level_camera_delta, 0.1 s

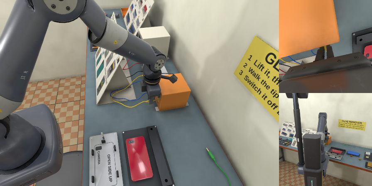R 51 553 463, 1 100 -1, 20 -1 -98, 10. Base. Camera 602, 0 74 68, 100 0 0

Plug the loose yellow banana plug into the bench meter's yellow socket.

R512500502500500500490 B500500500
